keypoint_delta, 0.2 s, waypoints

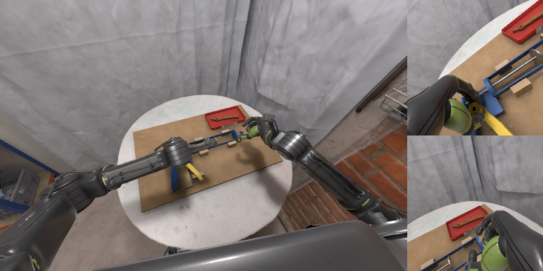R 147 477 400, -68 67 31, 42 1 91, 18, tips 17 24 106, 17 70 108, 6 44 74, -10 40 66, -22 39 59. L -91 558 327, 1 100 1, 36 1 -93, 19, tips 16 -29 124, 24 -61 125, 6 -65 125, -10 -43 56, -22 -42 51. Base. Head -9 52. Camera 625, 0 79 61, 100 0 0

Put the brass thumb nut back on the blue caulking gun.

R500500499498500497503500505t500500500i499500500m500500499r500500500l500500499 L500501500489500512512501486t500485496i499504499m500510496r500501500l500500500 B500500499 E499500
